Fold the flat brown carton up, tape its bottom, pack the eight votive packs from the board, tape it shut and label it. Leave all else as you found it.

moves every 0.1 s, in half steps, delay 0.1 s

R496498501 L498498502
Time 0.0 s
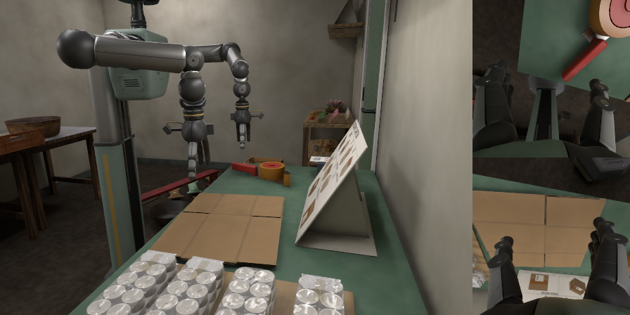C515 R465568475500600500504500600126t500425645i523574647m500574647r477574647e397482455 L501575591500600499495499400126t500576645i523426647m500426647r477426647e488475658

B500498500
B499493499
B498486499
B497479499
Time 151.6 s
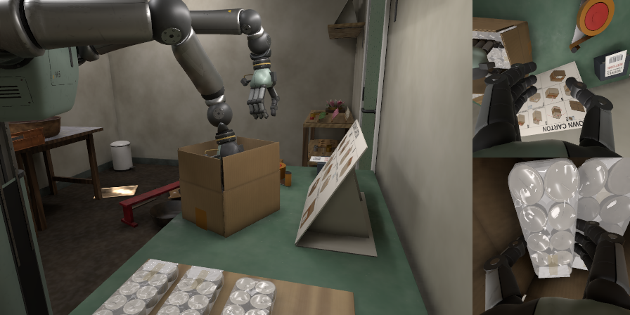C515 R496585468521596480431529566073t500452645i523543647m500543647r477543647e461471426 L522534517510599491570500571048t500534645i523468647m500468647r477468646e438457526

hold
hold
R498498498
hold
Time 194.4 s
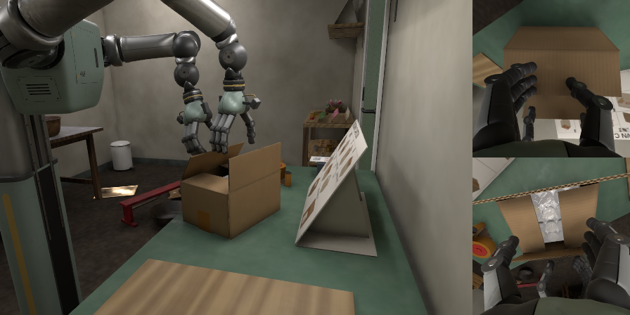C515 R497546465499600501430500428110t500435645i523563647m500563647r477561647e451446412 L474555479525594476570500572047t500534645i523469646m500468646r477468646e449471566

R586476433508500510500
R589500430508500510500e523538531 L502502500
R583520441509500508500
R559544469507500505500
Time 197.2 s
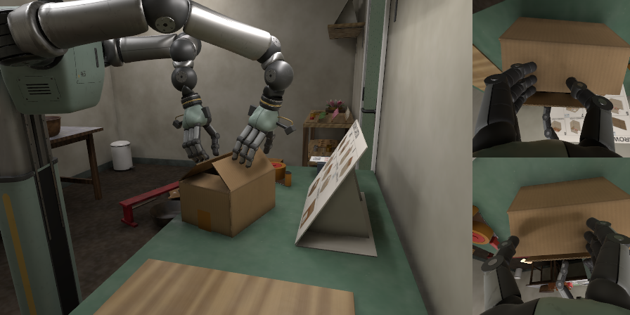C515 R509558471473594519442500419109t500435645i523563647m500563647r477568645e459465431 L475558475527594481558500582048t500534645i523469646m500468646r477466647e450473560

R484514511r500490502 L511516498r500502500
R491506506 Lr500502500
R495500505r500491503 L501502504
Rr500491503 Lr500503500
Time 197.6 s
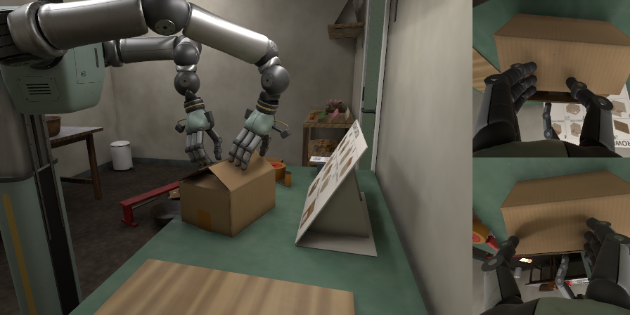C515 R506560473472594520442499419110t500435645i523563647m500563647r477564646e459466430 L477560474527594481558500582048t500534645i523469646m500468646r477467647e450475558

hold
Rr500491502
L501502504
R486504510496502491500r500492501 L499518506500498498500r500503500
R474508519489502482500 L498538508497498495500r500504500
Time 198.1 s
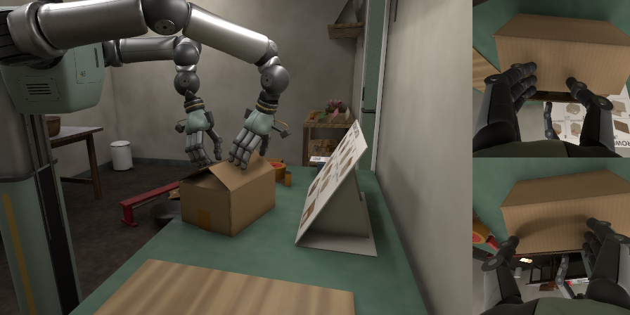C515 R506560473472594520442499419110t500435645i523563647m500563647r477563647e459466430 L477561474527594481557500582048t500534645i523469646m500468646r477467647e450475558

R464516528486502477500 L497540507497498493500
R457524532485502475500 L494526509499500494500r500502500
R457530532485502475500r500497501 L494520511i500499502r500499500
R462534529486502477500r500501500 Li500498502r500498500
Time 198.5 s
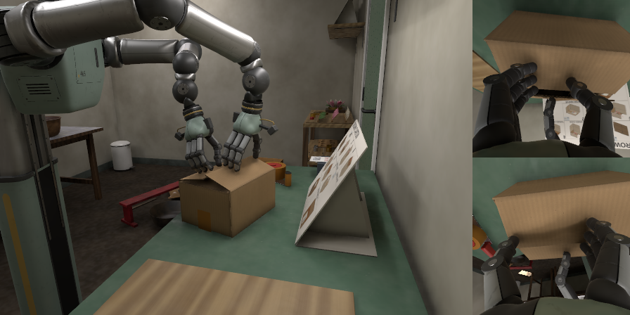C515 R500564477486599510441500419110t500435645i523563647m500563647r477558647e458464423 L477566474531592478557500583048t500534645i523469645m500468646r477470647e450479560

R472530521489502482500m500499500r500505499 L494512511i500498503
R481520513494500489500m500498500r500506499 L491506513r500498500
R489512506497500493500r500505499 L479492524504500501500i500498502r500499500
R493510503m500498500r500504499e501506504 L468478541505500505500i500498502e497476528
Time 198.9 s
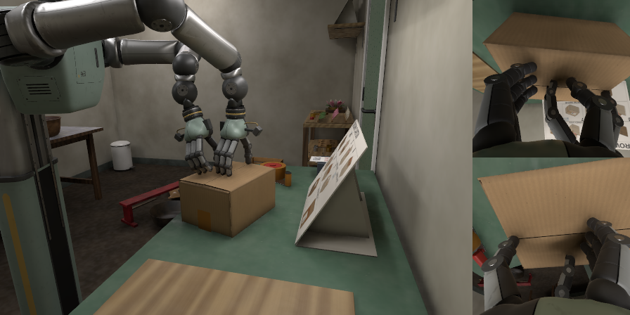C515 R495569481499600501441500419111t500435645i523564647m500564646r477560647e459465424 L476566475531592478556500583048t500534645i523469646m500468646r477469647e450479561

Ri500498500e502508502 L459466565507502507500i500499500
Rr500504499 L456466589510502512500i500501499
Ri500497500r500503500 L472476603510500514500
L495484609510500514500e474474583
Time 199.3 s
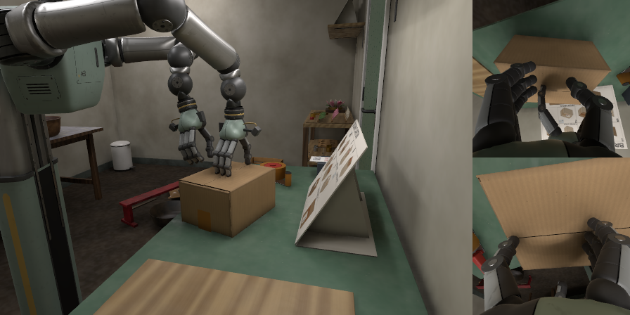C515 R494570482500600500441500419110t500435645i523564646m500563646r477562646e459465425 L468561488526595483557500582048t500534645i523467647m500468646r477468647e448473571

Rr500500501 L523494612510502514500e470462574
Ri500497501r500498501 L546502609508502512500e472474562
Rt500500499r500498500 L559506607506502509500e473490554
Ri500497501m500500501r500497500 L565508608508502510500
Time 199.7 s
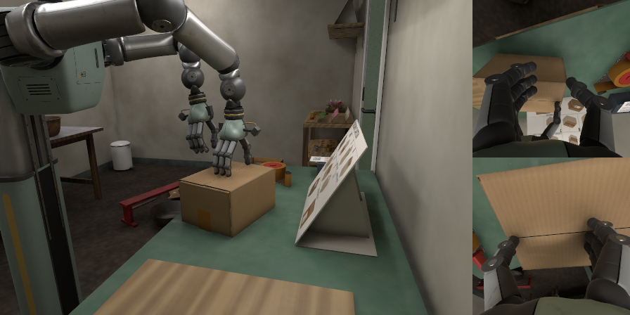C515 R494569482500600500441500419110t500435645i523564646m500563646r477565646e459465425 L472559512517598489558500582048t500534645i523468647m500468646r477468647e442467587

L565510606508502510500
L563510604507502507500
Ri500496501 L560524601507502507500
L559540597507500507500
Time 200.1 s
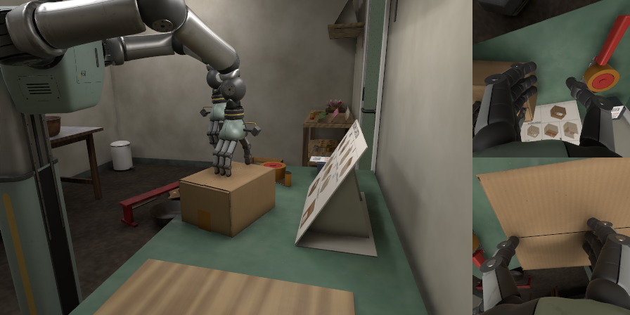C515 R494570482500600500441500419110t500435644i523564646m500563647r477563646e459465425 L487562535509599493559500580048t500534645i523468647m500468646r477468647e438467595

Rt500500501r500500501 L556554592507500507500
L556562590507502507500
L554564588507502505500
L553564586507502505500
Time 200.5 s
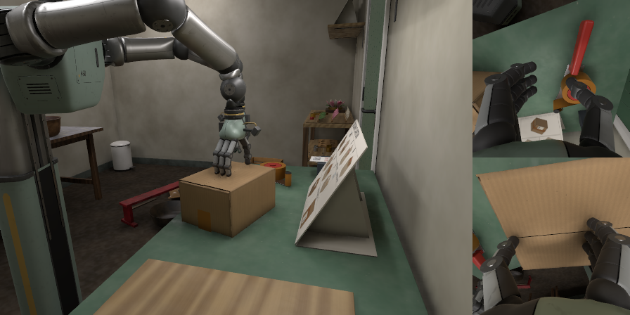C515 R494569482500600500441500419110t500435645i523563646m500563647r477563647e459465425 L500573556502600498560501580048t500534645i523468647m500468646r477468647e440473594

Ri500496501m500499500r500500499 L534540555
L512514521
hold
hold
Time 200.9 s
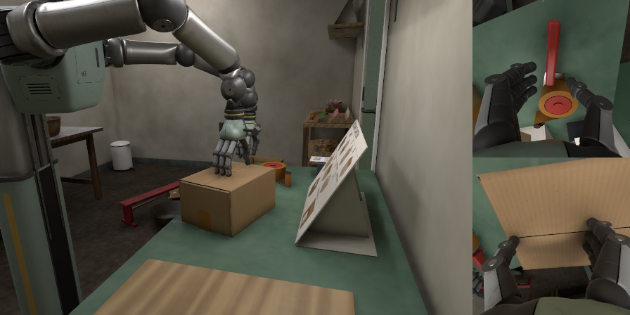C515 R494570482500600500441500419110t500436645i523563646m500564647r477563646e459465425 L507583569499600500561500579048t500534645i523468647m500468646r477468647e443479588

Rr500500501
hold
Rm500498501 L498500498
Ri500497501 L501500494
hold
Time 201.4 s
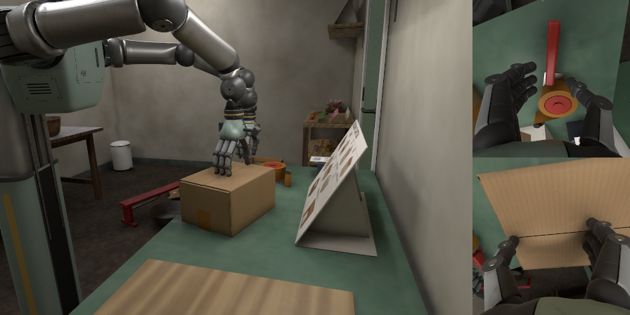C515 R494570482500600500441500419110t500435645i523563647m500563647r477563647e459465425 L507583569500600500561500579048t500534645i523468647m500468646r477468647e443479588

Rt500500499
hold
Ri500497501
Rm500498500
R496508497 L498498498
R496510497t500500501
R496512497
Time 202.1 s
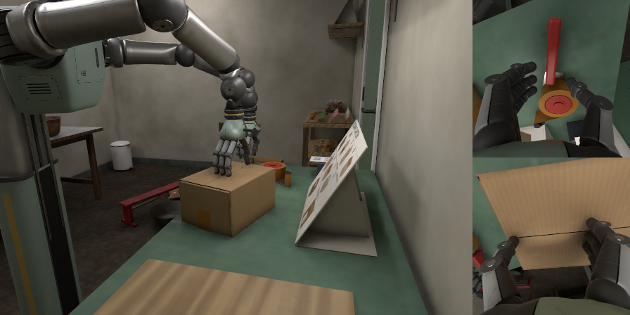C515 R494570482500600499441500419110t500435644i523562647m500563647r477563647e459465425 L508583568500600500561500579048t500534645i523468647m500468646r477468647e443479587

Ri500498501
Rm500499500
Rr500500499
hold
Rm500500501
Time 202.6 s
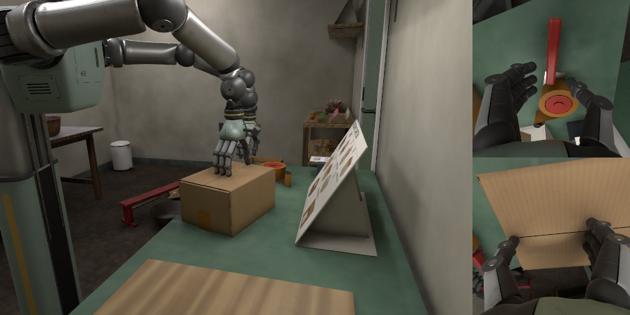C515 R494570482500600499441500419109t500435645i523563647m500562647r477563647e459465425 L508583568500600500561500579048t500534645i523468647m500468646r477468647e443479587

Rt500500499m500500501
Rr500500501
L498500500t500499500i500501500m500501500r500501500
R494512497m500499500 L498518500t500495500i500505500m500504500r500505500
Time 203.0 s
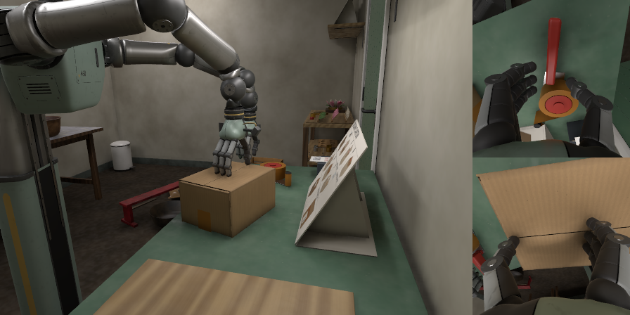C515 R494570482500600499441499419109t500436645i523563647m500563647r477563646e459465425 L508583568500600500561500579048t500534645i523468647m500468646r477468647e443479587

Rm500500499 L500542500m500505500
Rm500500499 L500554498t500495500i500505500m500505500r500505500
L500554498t500495500i500505500m500505500r500505500
Rt500500501m500501500 L498544498t500495500i500505500m500505500r500505500
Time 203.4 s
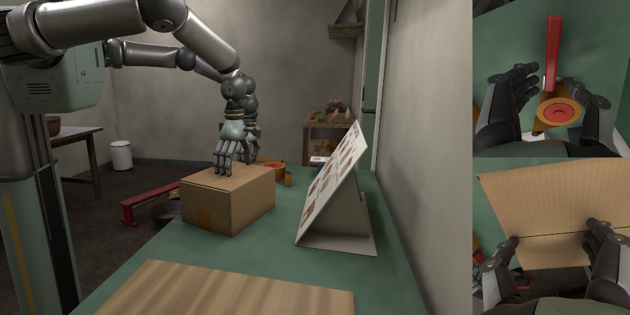C515 R494570482500600499441499419109t500435644i523563647m500562646r477563647e459465426 L508591568499600500561500579040t500530645i523472647m500473646r477473647e444485584

L498530498t500495500i500505500m500505500r500505500
Ri500498500 L498516500t500495500i500505500m500505500r500505500
Lt500495500i500505500m500504500r500505500
Lt500495500i500505500m500505500r500505500
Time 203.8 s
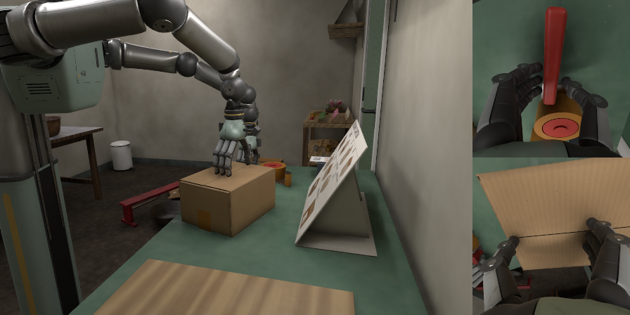C515 R494570482500600499441499419110t500435645i523563647m500563646r477563647e459465425 L508599568499600500561500580029t500525645i523478647m500478646r477478647e444490581

Lt500495500i500505500m500504500r500505500
Lt500495500i500505500m500505500r500505500
Lt500495500i500505500m500505500r500502500
Lt500497499i500502499m500501500r500502499
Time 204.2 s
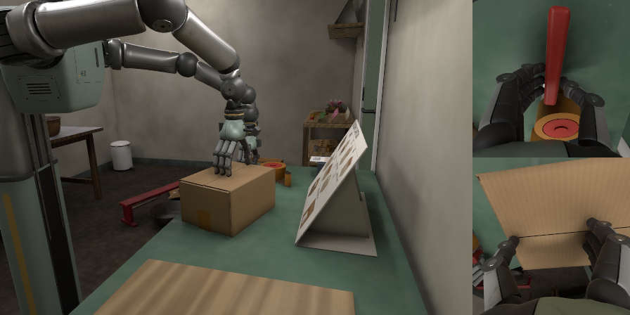C515 R494570482500600500441500419110t500435645i523563646m500563646r477563647e459465425 L508599568500600500561500580019t500520645i523483647m500483647r477483647e444490582

Lt500487495i500506497m500505498r500507497
Lt500478489i500511495m500510495r500512495
Lt500474487i500514495m500513495r500515495
Lm500513495r500514495
Li500514495r500515495
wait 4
L498496500
Ri500497501 L498494500
Rt500499499
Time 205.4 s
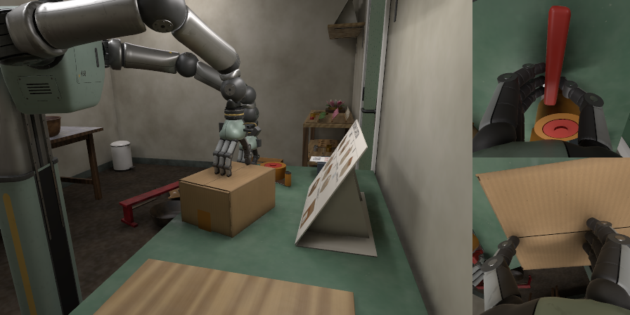C515 R494570482500600500441500419110t500436645i523563646m500563646r477563646e459465425 L508599568499600500561500579016t500518644i523484646m500484646r477484647e444490582

hold
hold
L489490492486490508500
L482480486473478515500
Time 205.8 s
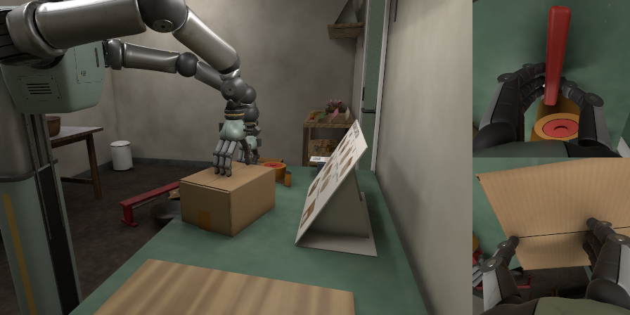C515 R494570482500600500441499419110t500435644i523563646m500563646r477563646e459465425 L508598568499600500561500580016t500518644i523484646m500484646r477484647e444490582

Rr500499500 L480478486468472516500
L482478486469470514500
Rt500500501r500499501 L487478485469468512500
Rr500499501 L493480482468468510500
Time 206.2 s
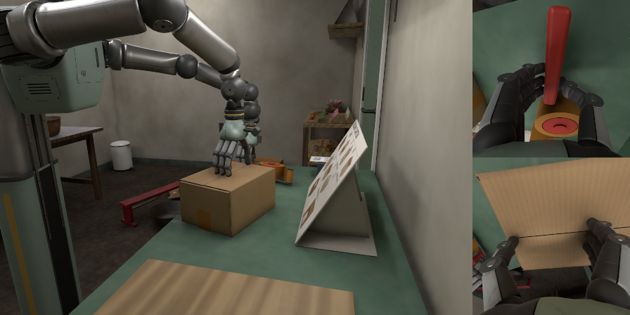C515 R494570482500600499441499419111t500435644i523563646m500563646r477563646e459465425 L505595565490597478543525587016t500518644i523485646m500484646r477484647e444492583

L495482483468468508500
L495484483468466506500
L497484485471464505500
L499486485469464502500
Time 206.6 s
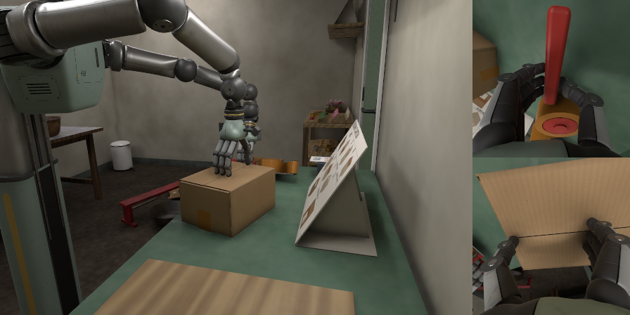C515 R494570482500600500441500419110t500435645i523563647m500563646r477563647e459465425 L504591561492588453519547586016t500518644i523484646m500484646r477484647e441495588

L503488486467466500500
L504490489468466498500
L506490489468466496500
L508490491469466494500
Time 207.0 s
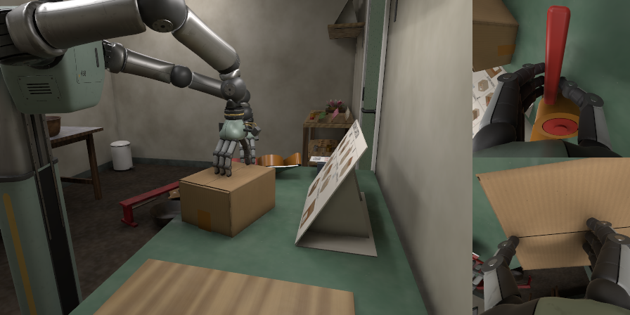C515 R494570482500600500441500419110t500435645i523563647m500563646r477563647e459465425 L506588558505575434496567575016t500518644i523484646m500484646r477484647e432502599

L507490493467468494500
L507492495467468492500
L507492495465470489500
Ri500497502 L505488497465472489500
